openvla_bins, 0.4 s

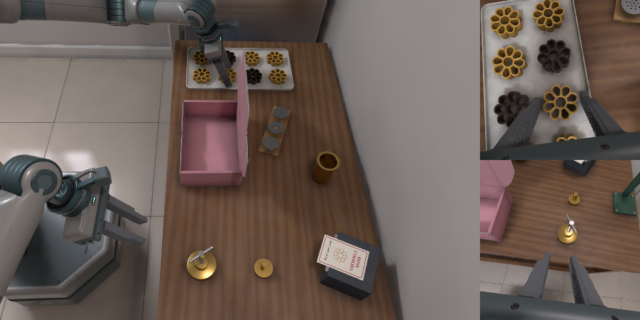R -215 148 787, 44 46 77, 4 85 -53, 35. L -43 -296 1281, 28 50 82, 5 85 -53, 73. Base. Camera 949, 6 -53 -85

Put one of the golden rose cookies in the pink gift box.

128 128 128 128 128 128 71 128 128 129 128 128 128 139 128 128 128
